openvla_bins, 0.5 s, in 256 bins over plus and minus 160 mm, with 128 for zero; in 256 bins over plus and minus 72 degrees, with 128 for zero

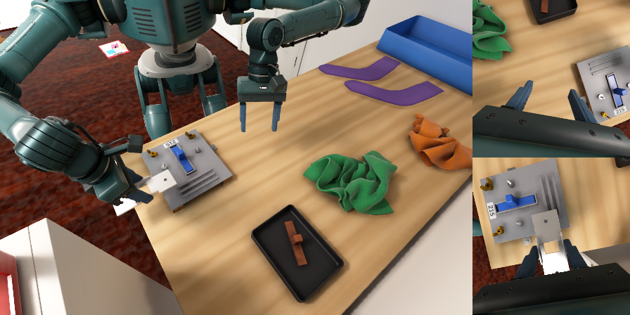R -213 70 504, 26 42 87, 58 66 -48, 49. L 59 -82 583, 0 83 56, -100 3 -4, 70. Base. Camera 539, 2 -60 -80

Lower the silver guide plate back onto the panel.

129 126 130 128 128 128 88 189 116 130 127 106 100 162 128 128 128
